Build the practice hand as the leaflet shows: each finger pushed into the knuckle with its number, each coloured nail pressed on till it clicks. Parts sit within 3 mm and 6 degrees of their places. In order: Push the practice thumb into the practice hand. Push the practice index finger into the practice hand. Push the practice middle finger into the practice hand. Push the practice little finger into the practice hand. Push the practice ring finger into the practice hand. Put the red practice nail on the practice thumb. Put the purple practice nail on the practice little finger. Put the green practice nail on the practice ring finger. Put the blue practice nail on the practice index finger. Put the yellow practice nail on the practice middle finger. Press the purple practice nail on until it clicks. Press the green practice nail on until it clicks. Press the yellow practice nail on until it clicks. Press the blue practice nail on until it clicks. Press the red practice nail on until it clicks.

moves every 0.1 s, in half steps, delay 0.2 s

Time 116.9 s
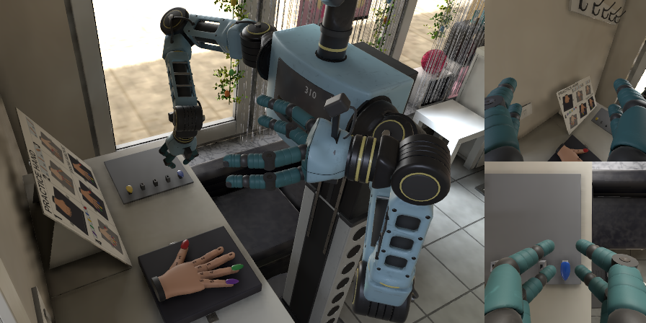C540 R464709504480591536587500549024t519480631i519520631m481520631r481480631e465627553 L509588369407510535534489594112t519566631i519434631m481434631r481566631e570658357

hold
hold
R502498500
R502498498
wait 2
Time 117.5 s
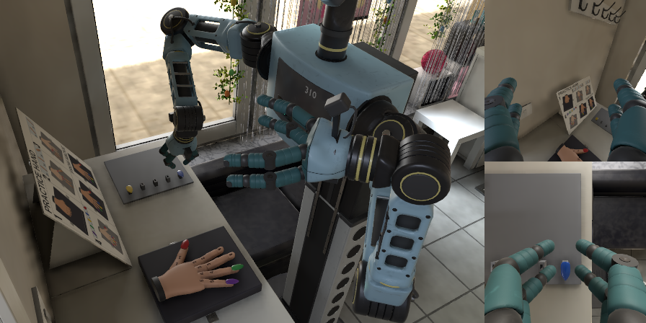C540 R464709504480591536587500549024t519480631i519520631m481520631r481480631e464627552 L509588369407510535534489594112t519566631i519434631m481434631r481566631e570658357

hold
R504510501
R504520501500502500500
R504530501
R502536502
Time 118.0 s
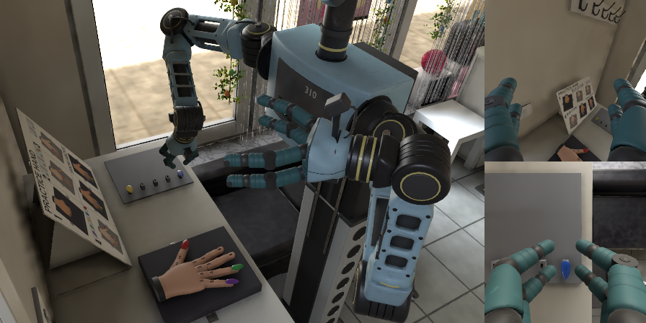C540 R464709504480591536587500549024t519480631i519520631m481520631r481480631e464627552 L509588369407510535534489594112t519566631i519434631m481434631r481566631e570658357

R502534500
R502526502
R502514502
hold
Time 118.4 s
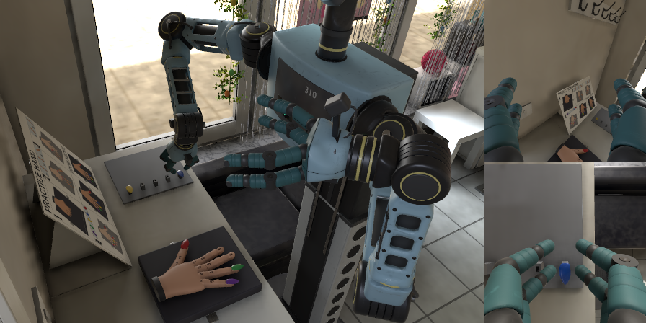C540 R464715504480591537588500548024t519480631i519520631m481520631r481480631e463629549 L509588369407510535534489594112t519566631i519434631m481434631r481566631e570658357

R502502500
hold
hold
hold
Rm500495500r500505500
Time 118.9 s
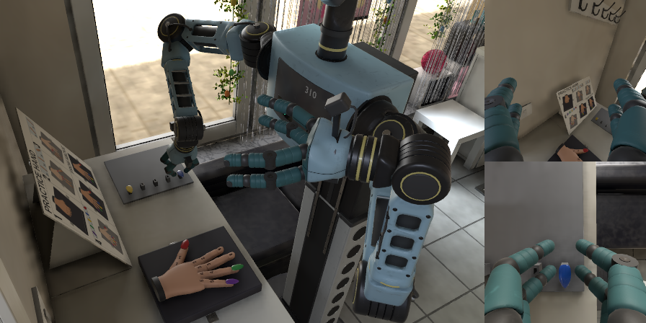C540 R464717504480591537588500548024t519480631i519520631m481520631r481480631e463630549 L509588369407510535534489594112t519566631i519434631m481434631r481566631e570658357

hold
Rm500495500r500505500
Rm500494500r500506500
Rm500494499r500506499
Rm500493499r500507499
